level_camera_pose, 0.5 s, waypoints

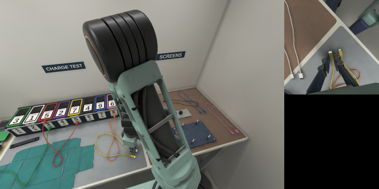R -51 678 297, 0 100 0, -29 0 -96, 15. Base. Camera 699, 0 65 76, 100 0 0
R487670324500600500471500404015 B500500500

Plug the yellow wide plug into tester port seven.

R487663325500600501473501404000
